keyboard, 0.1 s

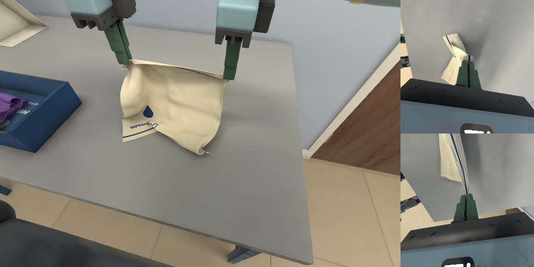R 55 195 299, -1 100 1, 24 -1 97, 2. L -154 197 351, 1 100 0, 24 0 97, 2. Base. Head 14 52. Camera 367, 0 79 62, 100 0 0

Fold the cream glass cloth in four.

R> d1 f6 w6 x1 L> d2 f6 w6 x1
